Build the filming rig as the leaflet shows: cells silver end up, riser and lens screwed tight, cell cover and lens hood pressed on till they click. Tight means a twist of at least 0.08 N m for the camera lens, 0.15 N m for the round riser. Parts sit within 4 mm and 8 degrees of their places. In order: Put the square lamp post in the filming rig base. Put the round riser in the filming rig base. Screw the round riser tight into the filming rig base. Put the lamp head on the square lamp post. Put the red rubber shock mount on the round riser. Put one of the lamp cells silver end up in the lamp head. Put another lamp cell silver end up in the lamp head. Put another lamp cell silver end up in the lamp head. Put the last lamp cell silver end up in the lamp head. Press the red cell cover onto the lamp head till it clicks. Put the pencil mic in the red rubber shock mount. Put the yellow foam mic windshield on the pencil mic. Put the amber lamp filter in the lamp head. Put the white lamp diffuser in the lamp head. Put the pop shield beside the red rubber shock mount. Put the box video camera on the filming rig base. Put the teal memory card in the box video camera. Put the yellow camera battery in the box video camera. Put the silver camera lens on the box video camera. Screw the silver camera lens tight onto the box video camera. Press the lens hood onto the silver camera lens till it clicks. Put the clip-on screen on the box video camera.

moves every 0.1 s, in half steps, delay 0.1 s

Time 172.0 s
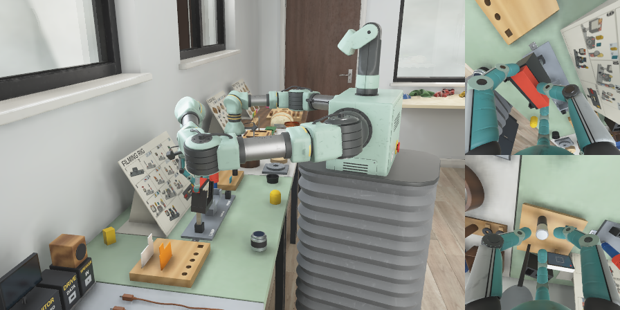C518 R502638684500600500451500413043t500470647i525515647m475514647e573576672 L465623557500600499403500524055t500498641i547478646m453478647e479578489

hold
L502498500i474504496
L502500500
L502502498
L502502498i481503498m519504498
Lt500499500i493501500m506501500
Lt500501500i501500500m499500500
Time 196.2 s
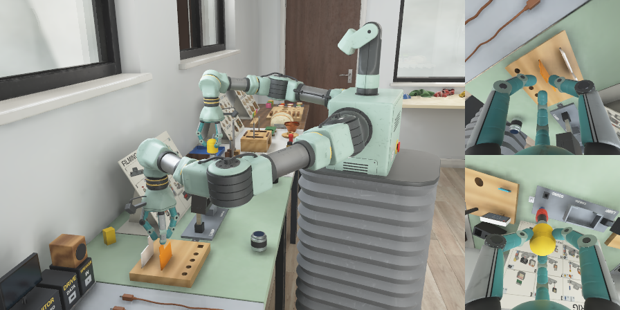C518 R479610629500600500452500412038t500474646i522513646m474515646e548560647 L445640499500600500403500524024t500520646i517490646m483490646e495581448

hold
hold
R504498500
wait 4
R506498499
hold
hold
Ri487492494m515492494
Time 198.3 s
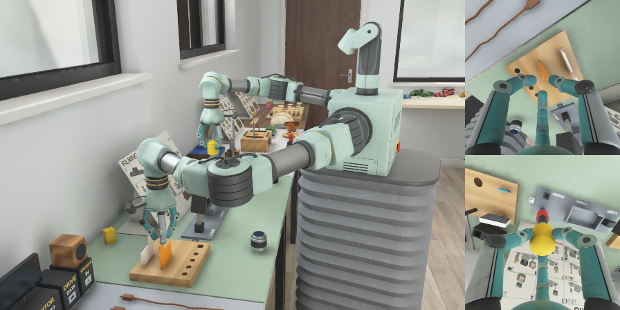C518 R479612629500600500452500412038t500474646i523513646m475515646e548561648 L445640499500600500403500524024t500520646i517490646m483490646e495581448

R504504500i487494495
R504502500
R504502500
hold
hold
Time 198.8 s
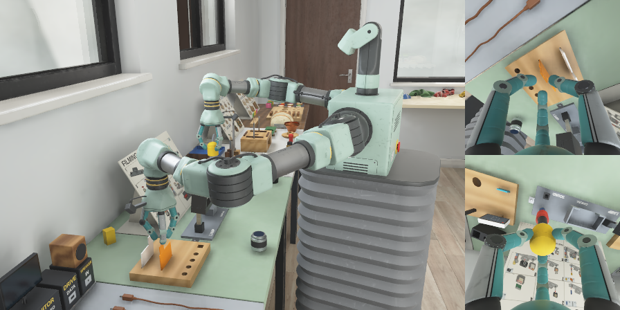C518 R479613629500600500452500412038t500474646i523513646m475515646e548562648 L445640499500600500403500524024t500520646i517490646m483490646e495581448

hold
R504504502
R504512502
R504522500
R504528500502500500500
R504526500
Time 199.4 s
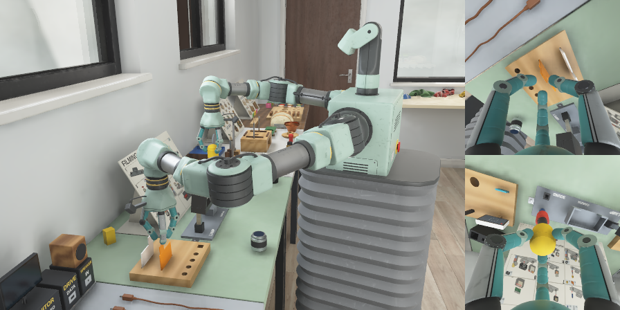C518 R479617629500600500452500412038t500474646i523513646m475515646e548564648 L445640499500600500403500524024t500520646i517490646m483490646e495581448

R504522500
R506514499
R506508501t500508497i490495496m511493495
R504502502t500503499i496498499m504498499
Rt500499500i501500500m499500500
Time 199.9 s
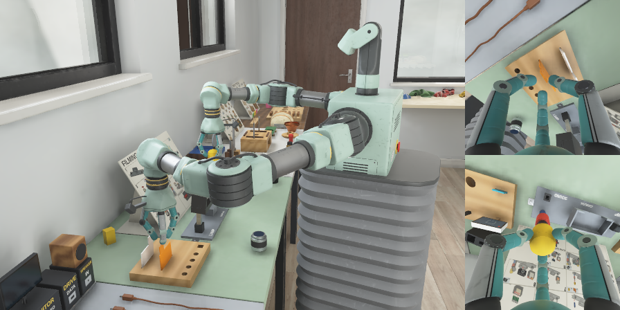C518 R480621629500600501452500412040t500474646i523514646m474515646e548567649 L445640499500600500403500524024t500520646i517490646m483490646e495581448

Rt500498500i502501500m498501500
Rt500497500i503502500m497502500
Rt500496500i503502500m497502500
Rt500493500i506504500m495503500
R504496500t500494500i505503500m498501500
hold
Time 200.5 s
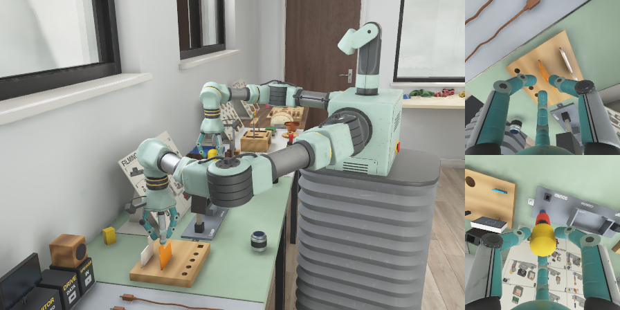C518 R479621629500600501452501412050t500468646i528516647m470517646e548567649 L445640499500600500403500524024t500520646i517490646m483490646e495581448

hold
hold
hold
R504488502 L504504500
R504478502 L504512502
R504462500 L504526502
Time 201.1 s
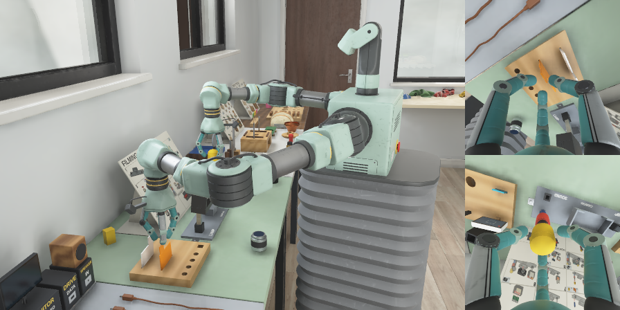C518 R479619629500600501452501412056t500465646i531518647m469518646e548566649 L445641499500600500403500524024t500520646i517490646m483490646e495581448

R508452499 L502534502502500500500
R520448504 L502532500
R537454513 L502522500t500496500i497502500m503502500
R566462522 L504510502t500495500m504502500
R589470528 L504504502i496502500m504502500
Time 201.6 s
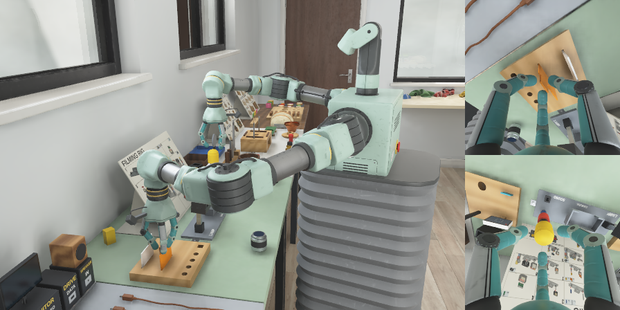C518 R485609631500600501452501412056t500465646i531518647m469518646e552559653 L445648499500600501403500524019t500517646i515491646m485491646e495584448

R606480534 Lt500495500i496502500m504502500
R610488534498500498500 Lt500495500i496502500m504502500
R599496529 Lt500495500i496502500m504502500
R580500523 Lt500495500i496502500m504503500
R556502517e539516528 Lt500499500i496503500m504503500
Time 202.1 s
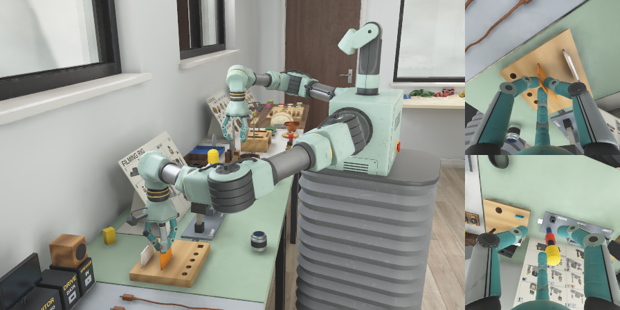C518 R508607638500600500452500412056t500465646i531518647m469518646e570559670 L445648499500600501403500524007t500511647i510493647m490494647e495584448

R535502511 L502496500t500501500i496503500m500501500
R519502506 L502490502i495504499m499500499
L502480502t500498499i497503499m502501499
L504468502t500492496i493505495m510506495
L504460500t500486493i486509490m517510491
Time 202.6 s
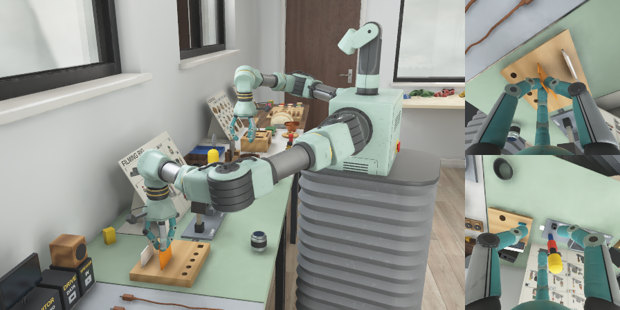C518 R512608640500600500452500412056t500465646i531518647m469518646e574561672 L445645499500600501403500524003t500511647i506496647m492495646e495583448

R504496500 L504462500t500482490i481512485m520512486
L504468500t500483491i482511486
hold
L502490500
hold
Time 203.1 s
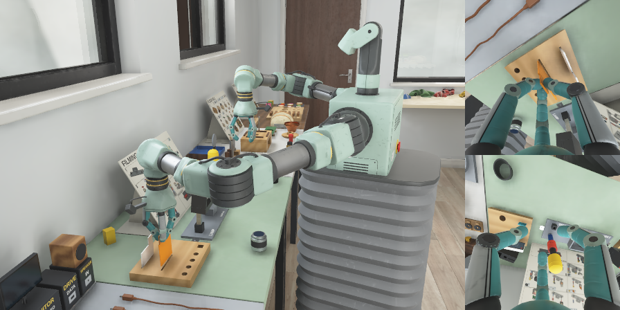C518 R512608640500600500452500412056t500465646i531518647m469518646e574561672 L445640499500600501403500524000t500510646i506496646m495496646e495581448

hold
hold
L504488504
L507476505
L511454511500500502500
L516436517
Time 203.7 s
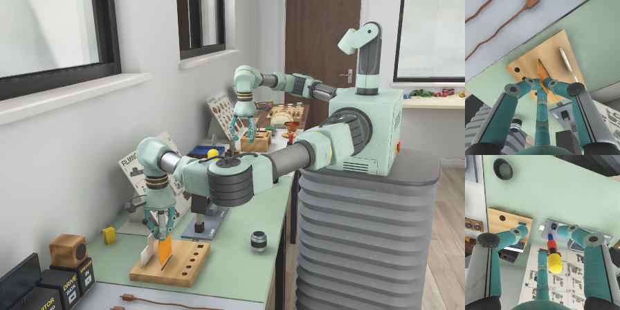C518 R512608640500600500452500412056t500465646i531518647m469518646e574561672 L446637499500600501403500524000t500510646i506496646m495496646e495580448

L521412528
L530398537502500502500
L537390551502500504500
L546390560502498504500
L553398573502500504500
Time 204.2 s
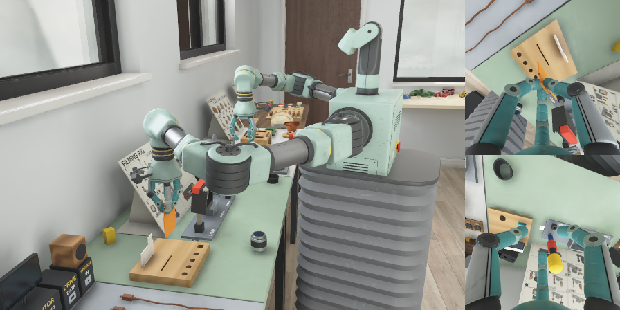C518 R512608640500600500452500412056t500465646i531518647m469518646e574561672 L451616507497600502403497524000t500510646i505496646m495496646e492571451

L560408581502500504500
L565424590502500504500
L569438596504498504500
L574458602504498504500
L574474603505498506500
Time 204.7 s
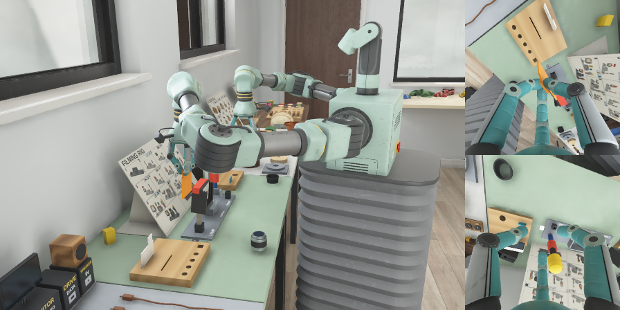C518 R512608640500600500452500412056t500465646i531518647m469518646e573561672 L465598528493600504403493523000t500510646i505496646m495496646e486563464

L569494596505500506500
L558510581505500506500
L539524557504500504500
L521530534504500504500
L509526515
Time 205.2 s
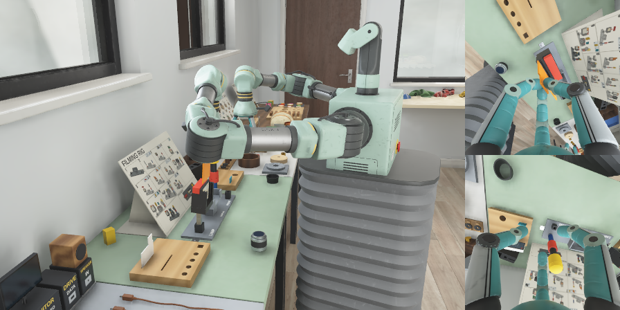C518 R512608640500600500452500412056t500465646i531518647m469518646e574561672 L477599548489599507403488522000t500510646i505496646m495496645e481566478

L504516504
hold
L502502500
hold
hold
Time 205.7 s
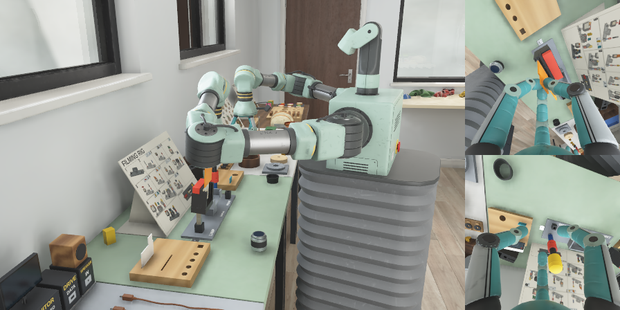C518 R512608640500600500452500412056t500465646i531518647m469518646e574561672 L477603549488599508403487522000t500510646i505496646m495496645e481568478

L502498500
hold
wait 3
L502500496504500500500
L499502494506500499500
L497504492508500499500
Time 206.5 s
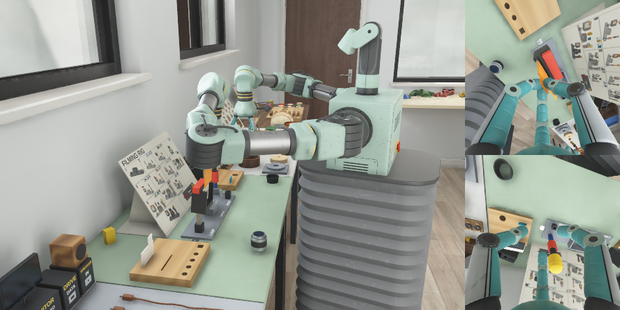C518 R512608640500600500452500412056t500465646i531518647m469518646e574561672 L477603548489599510403487522000t500510646i505496646m495496645e481570477

L495504492508500499500
L495502494508500499500
L498500496
L500502500
L502502500
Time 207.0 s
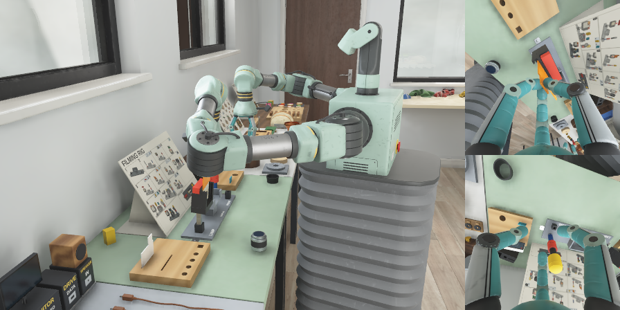C518 R512608640500600500452500412056t500465646i531518647m469518646e574561672 L476604548489598514403486522000t500510646i505496646m495496645e482572474

L502502500
L502502500
L502500498
L502500498
L504500500498500500500
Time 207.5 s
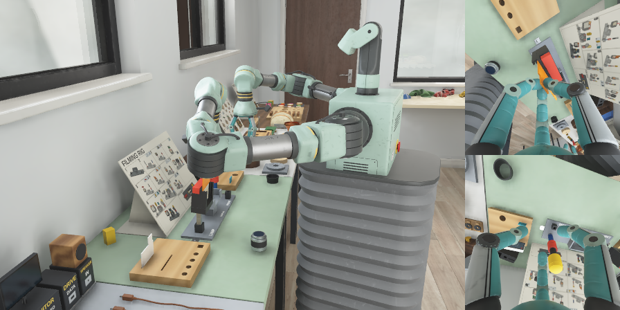C518 R512608640500600500452500412056t500465646i531518647m469518646e574561672 L476605547489598514403486522000t500510646i505496646m495496645e482573474

L504500502494500503500
L505502506494500503500
L505502506494500503500
L505502506
L504500502496500500500
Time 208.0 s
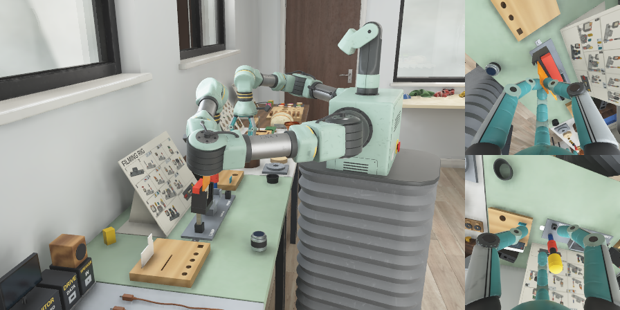C518 R512608640500600500452500412056t500465646i531518647m469518646e574561672 L476606548488599510404486522000t500510646i505496646m495496645e481572476

L504500500498500500500
hold
hold
hold
L502506500
L500516500
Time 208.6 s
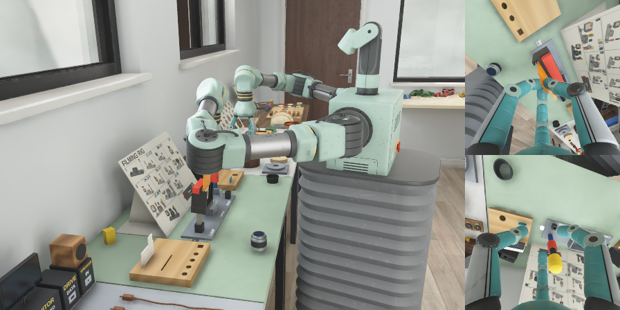C518 R512608640500600500452500412056t500465646i531518647m469518646e574561672 L476607548488599510404486522000t500510646i505496646m495496645e481572476

L500528500
L500534500
L500536500
L498536500
L500532500
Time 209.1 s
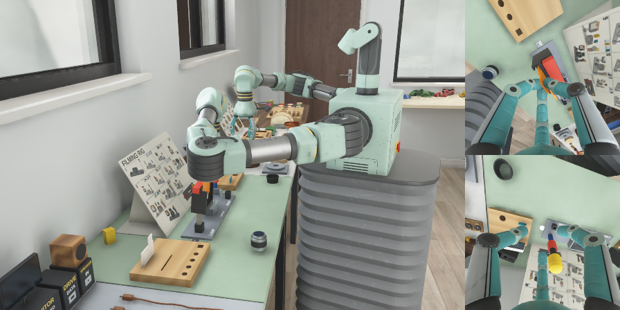C518 R512608640500600500452500412056t500465646i531518647m469518646e574561672 L475615548488599509403486522000t500510646i505496646m495496645e482577476

L500528500
L502518500
L502510500t500488494i486508491m514509491
L502502500t500496498i495503497m505503497
Lt500501500i501500500m499500500
